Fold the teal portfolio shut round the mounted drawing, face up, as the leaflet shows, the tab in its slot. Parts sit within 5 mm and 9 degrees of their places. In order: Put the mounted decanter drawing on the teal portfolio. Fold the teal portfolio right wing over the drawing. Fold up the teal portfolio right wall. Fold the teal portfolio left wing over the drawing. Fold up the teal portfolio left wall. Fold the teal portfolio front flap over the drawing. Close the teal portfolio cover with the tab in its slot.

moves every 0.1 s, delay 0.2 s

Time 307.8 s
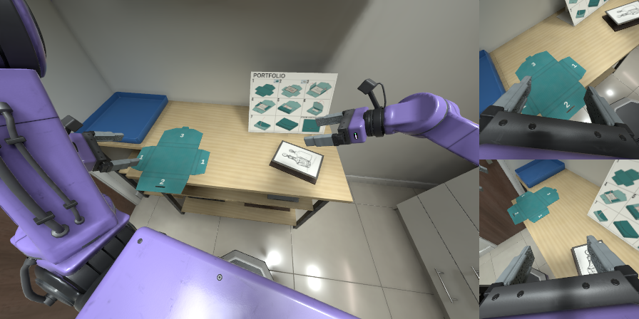C553 R557584345433560544556502583094e627551244 L414597339546563563560530426094e449505292

hold
R500503500 L500503500
R500510500e500509500 L500510500e499509500
R500519500e500519500 L500519500e499518501
R500527500e500526500 L500527500e499526501
R500530500e500528500 L500529500e499528501
R500528500e500528500 L500528500e500528500
R500521500e500524500 L500521500e503525497
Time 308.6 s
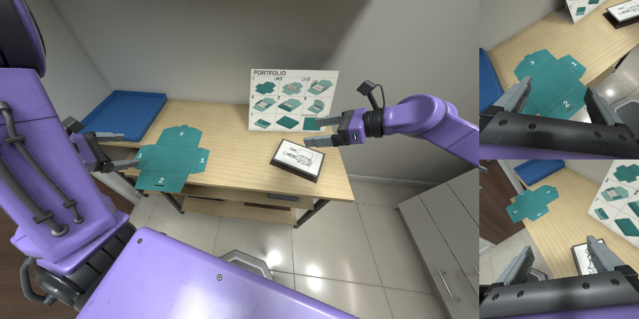C553 R557585345433560544556502583094e627552244 L414598339546563563560530426094e449507292

hold
hold
hold
hold
hold
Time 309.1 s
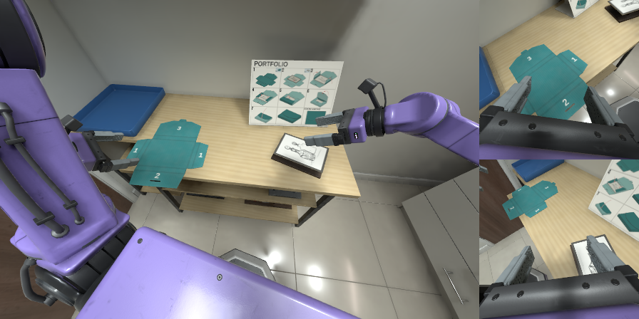C553 R557584345433560544556502583094e626551244 L414597339546563563560530426094e450505291

L500501500
L501502501
L502504504498501500500
L504507508496501500500e500502504
L507511512494502501500e500502505
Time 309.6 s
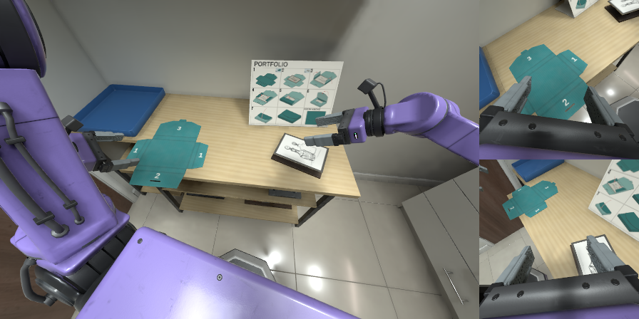C553 R557584345433560544556502583094e626551244 L415598340546563562560530426094e449506292

L511515517493503502500e500503506
L515519521492504502500e500504508
L519522525491505503500e500505510
L524526529490505503500e501506512
L530528533490506504500e502507513
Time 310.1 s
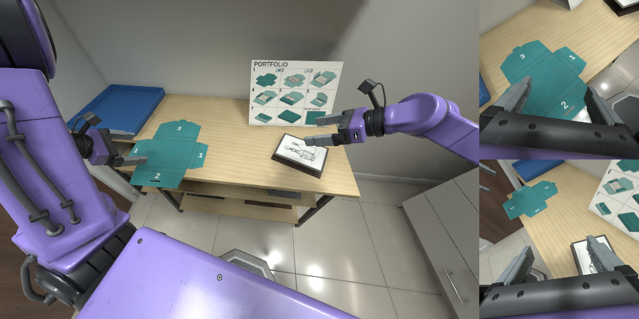C553 R557584345433560544556502583094e626551244 L419604347547570553556523420094e449507295

L538530537490507505500e502508514
L547530540491507505500e502508514
L556530542493507506500e503509515
L566529543495507505500e503509515
L577526543497507505500e504510515
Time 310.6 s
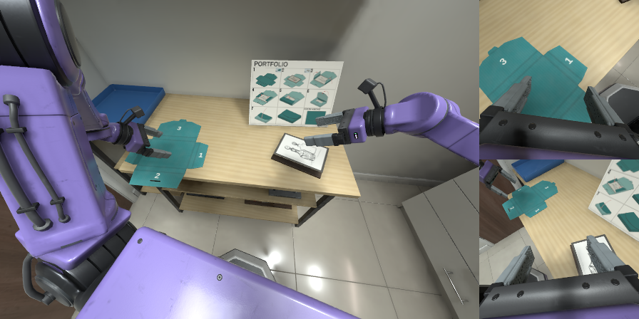C553 R557584345433560544556502583094e627551244 L436616362547580538547514413094e450510301

L589521543500506503500e503510515
L600514540503506502500e504511514
L609506536505504499500e503511514
L615499529506503497500e502512515
L618494521507501495500e501514517
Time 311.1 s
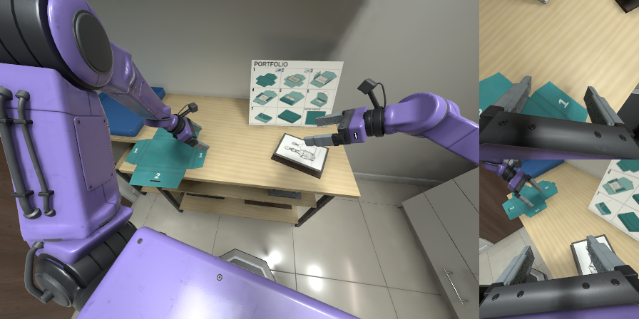C553 R557584345433560544556502583094e627551244 L472625379546582533537516409094e452515308

L617492512507499493500e499517520
L612492503506497492500e496522523
L603491495505495491500
L590490491503492491500
L576489489502490491500e488534529
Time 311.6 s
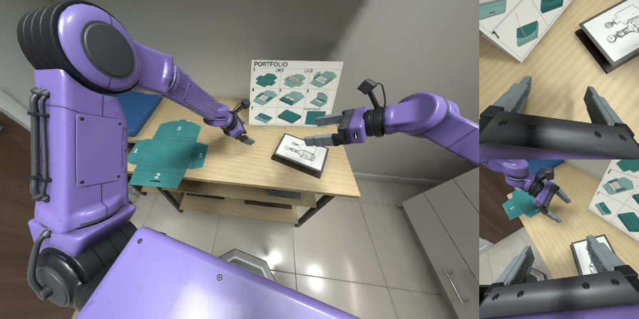C553 R557584345433560544556502583094e626551244 L519624383552576540540520411094e453522316

L561488490500487491500e484539531
L546487493499485492500e480543531
L531485497498483493500e483542526
L518486501496482495500e484541522
L507487503495482496500e485540519
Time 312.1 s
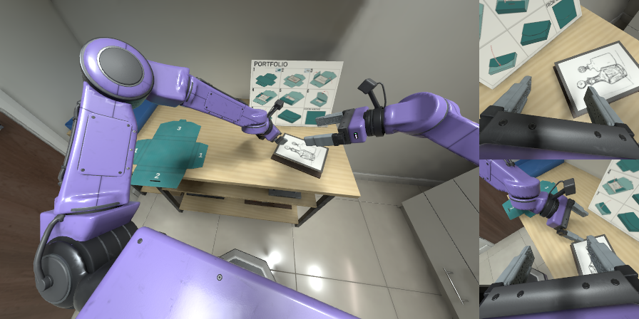C553 R557584345433560544556502583094e626551244 L545619380552570550558514420094e449537327

L498489506494481497500e486536515
L490490508494482497500e486533512
L486492509493483498500e487529509
L483493510494484499500e489526507
L483495509494486499500e491521505
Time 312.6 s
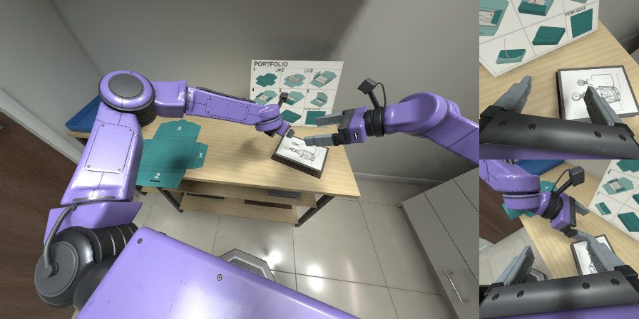C553 R557584345433560544556502583094e626551244 L544614382541572556577505437094e443552333

L484497507495488499500e492519504
L486498506496491500500e493512502
L490498504497493500500e497510502
L494499502498496500500
hold
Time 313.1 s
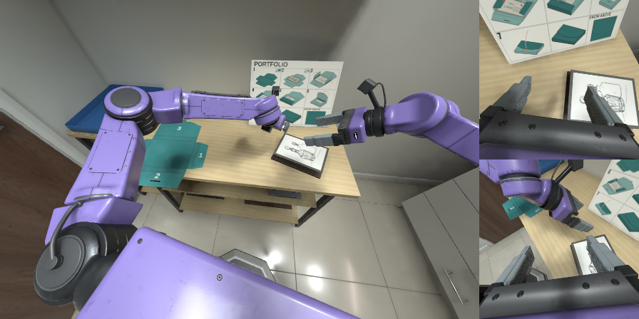C553 R557584345433560544556502583094e627551244 L538613385532576557587501450094e440559335

hold
hold
R506510498495504498460 L502506500500500500460
R513522497489510495460 L504513501500500500460
R527541496480522490460 L508525501500500500460
R539554497474533486460 L510533502500500500460
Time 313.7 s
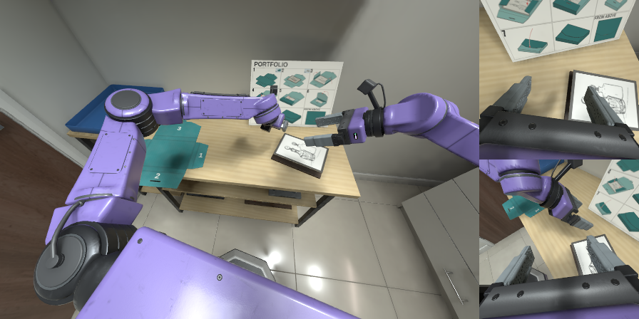C553 R558586345435562544558504581079e626550244 L538614385531577556588500452073e440561335

R552559499474544484460 L511533500500500500460
R560555502479552483460 L509526501500500500460
R566543505488557484482 L505515500500500500473
R567531508497560485500 L502507500
R564518510507560488500
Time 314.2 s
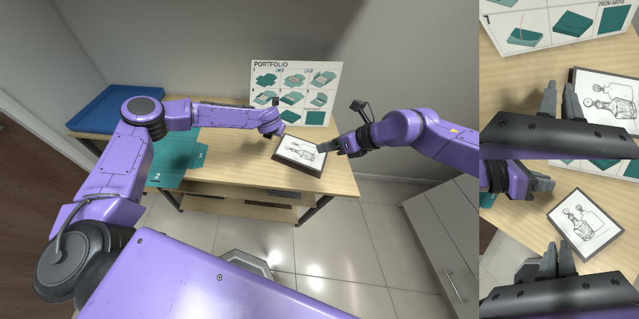C553 R576608344473585544592510537000e620538245 L542625386531577556588500452013e445566336

R559510513514557490500
R544514515516545494500
R529524517514532496500
R513533515509518498500
R503534513
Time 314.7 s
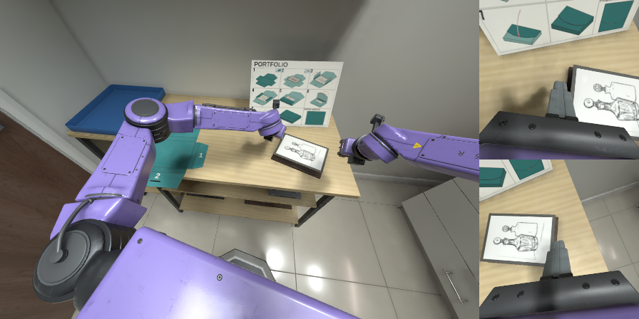C553 R600616349524580554592499461000e610529253 L542626386531577556588500452000e445566336

R498524508
R497513504
R498504501
hold
hold
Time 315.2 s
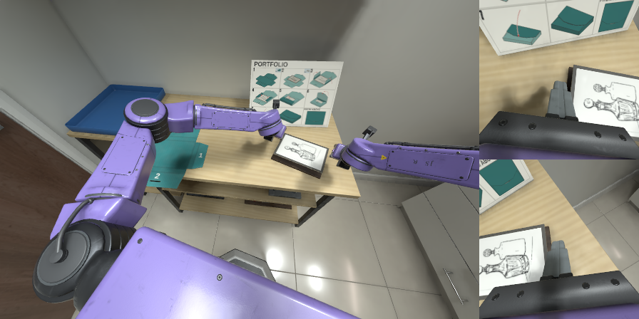C553 R601627353531577556587500451000e608533260 L542626386531577556588500452000e445566336

R499504502 L502504500
R498508504e495503507 L505509501
R497516507 L508517501
R497522509 L510523502
R495523508 L510523501
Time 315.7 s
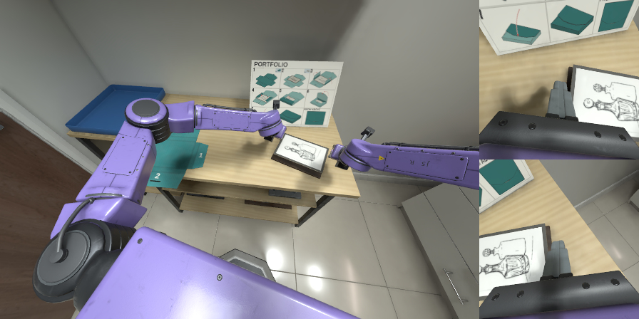C553 R601628354531577556587500452000e607534262 L543628386531577556588500452000e447568336

R494520507 L510519499
R492512505 L508512496
R492506504 L508506495
R493502503 L507502496
R495501503 L505501497
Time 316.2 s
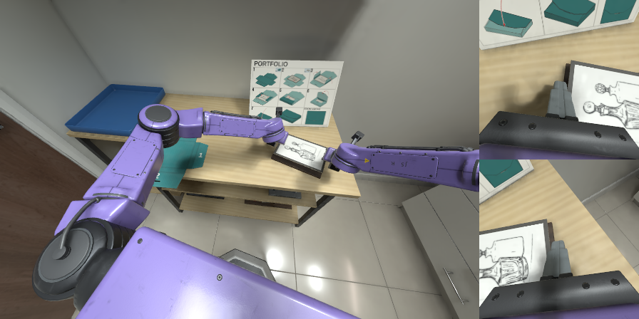C553 R598636357531577556587500452000e605539267 L547635386531577556588500452000e451571336

R497500502 L503500498
hold
hold
R497497502 L503498498
R497493501 L503495498
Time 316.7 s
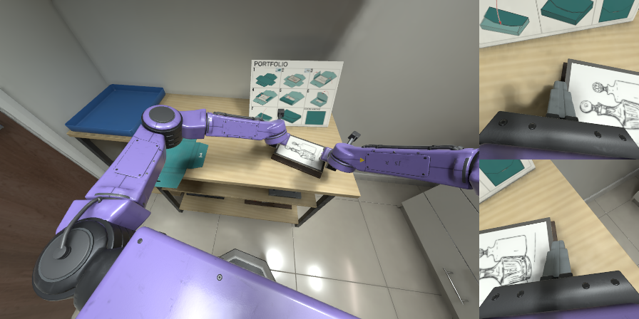C553 R598636358532577555587499451000e605539268 L548636385530577557588501452000e452571336

R495484499 L503489497
R492477495 L501483495
R484474489501501500500 L498478491
R475477483501503500500 L494476488500502499500
R462485479501506501500 L487480487500505499500
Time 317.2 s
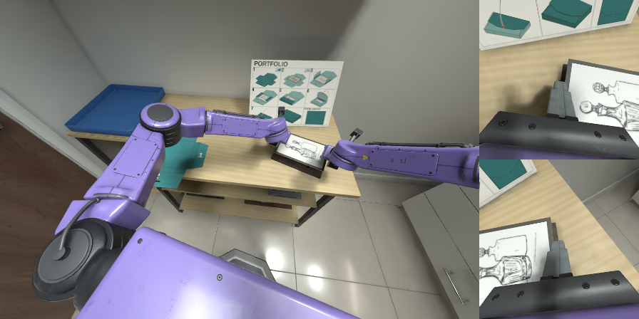C553 R596630356532577555587499450000e604535266 L547631385530577557588501453000e451569336

R451492476501509501500 L479486485499509499500
R444497475501510501500e470486513 L472492483499512499500
R441498475501510501500e466488515 L468496482499514498500
R441499475501510502500e465490516 L466499481499515498500
R442499474501510502500 L465500480498516498500
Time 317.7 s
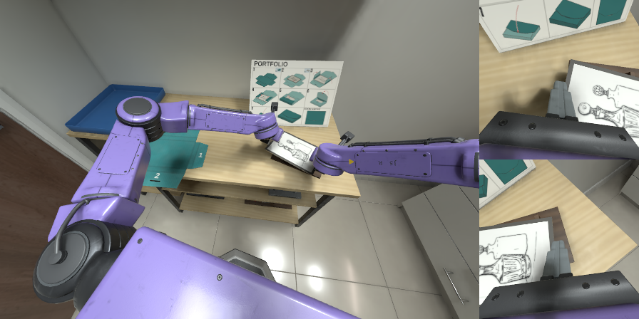C553 R580627345541576550579498439000e595528268 L536626381534577555583503445000e437565335

R442500474501511502500 L465500480498516498500
R442500474502511502500 L464501480498516498500
R443500475502511502500 L464501481498515498500
R445500476502510501500 L465501482498514499500
R454500480501508501500 L471501484498512499500
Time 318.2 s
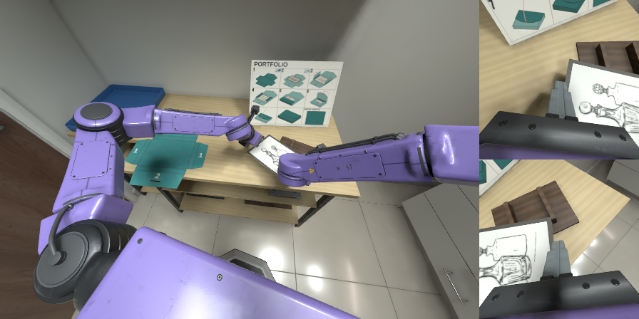C553 R558627333548576543568499426000e580527274 L520627375545576546570502429000e416566330

R465500485501506501500 L479501487499510499500
R479500492 L489500491
L496500494
hold
hold
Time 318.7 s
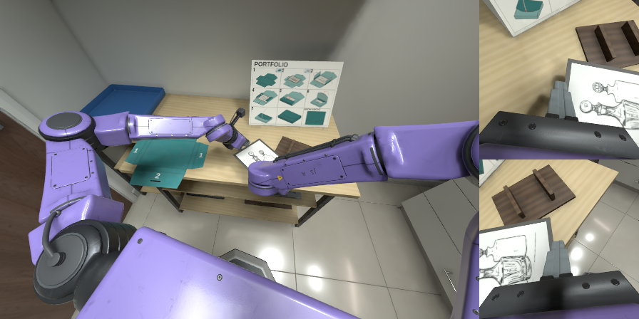C553 R545628327552576539561499421000e571528278 L510627372550576541562502421000e405567324

R498499502
hold
B501500503
B503500510
B506500522
R497499503 B509500534
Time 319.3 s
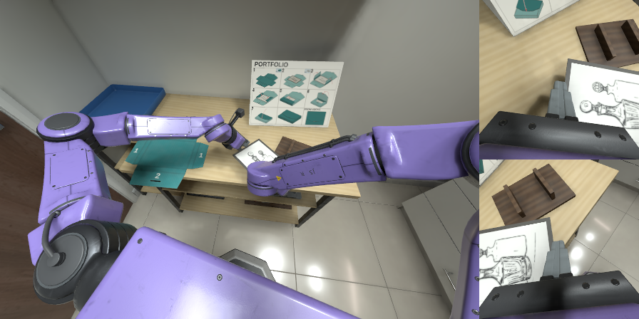C553 R545628327552576539561499421000e570528278 L510627372550576541562501421000e405567324

L501500497 B513501545
B516501555
L501500497 B518501564
R497499503 B520501571
L501499497 B522502577
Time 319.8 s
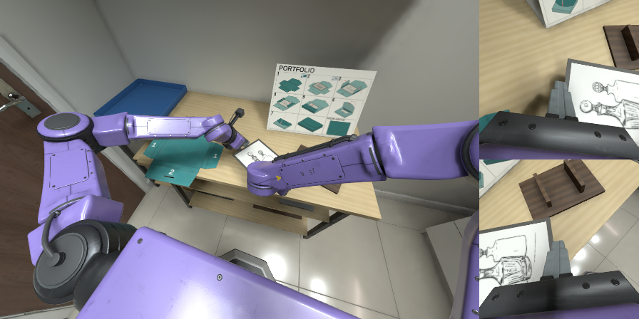C553 R545628327552576538561499421000e570528278 L510627372550576541562501421000e404567323

B523502581
B524502582
B524502582
R498499502501499501500 L502499496 B523502581
B522502579
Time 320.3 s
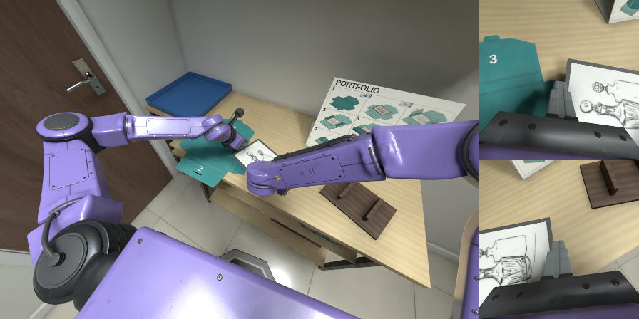C553 R544628327552576538561499421000e570528278 L510627372550576541562501421000e404567323

B521502574
B520501567
B517501558
L504500496 B514501550
R499499501 B511501541
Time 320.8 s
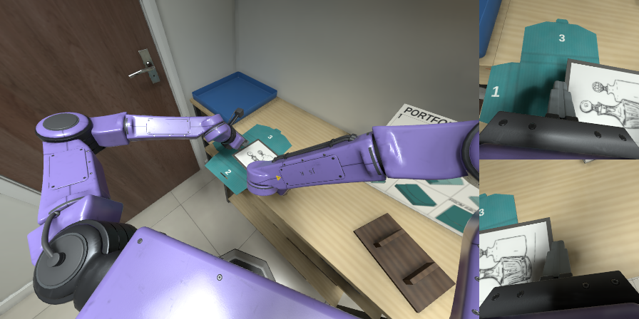C553 R544628327552577538561499421000e571528277 L510627372550576541562501421000e404567323

B508501529
R499499501 L504499496 B505500517
R500499501 L505499496
hold
hold
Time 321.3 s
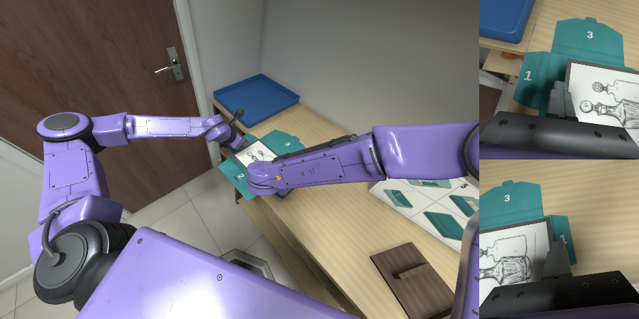C553 R545628327552577538561499421000e571528278 L510627372550576541562501421000e405567323

hold
hold
R499505509 L503505503
R501511516 L505511510
R502521528 L506521522
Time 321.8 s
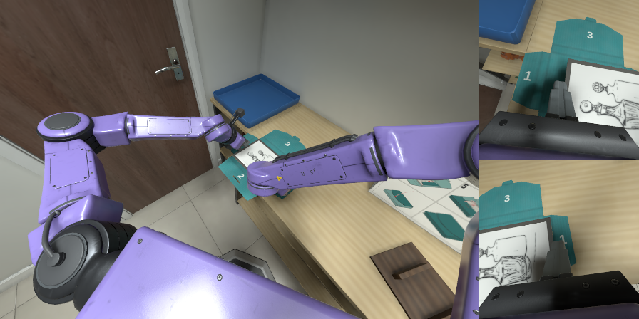C553 R545628327552577539561499421000e571528278 L510627372550576541562501421000e405567324

R504528537 L508529531
R503531538 L507532532
R503529532 L507530526
R501522520 L505523515
R499516511 L503517505
